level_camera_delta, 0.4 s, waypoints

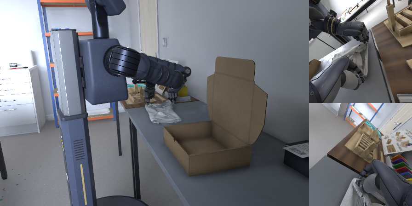R -62 404 1542, 0 100 0, -19 0 98, 0, tips 13 41 123, 16 54 124, 7 45 63, -10 43 56, -22 42 51. L 110 404 1559, 0 100 0, 81 0 58, 0, tips 16 -42 123, 17 -54 124, 7 -45 63, -11 -43 56, -22 -42 51. Base. Camera 433, -1 25 97, 100 4 0

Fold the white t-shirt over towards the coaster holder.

R500502501500500500500t506530485i506472485m500500500r500500500l500500500 L500502502500500500500t502481491i504521490m500501500r500500500l500500500 B500500500
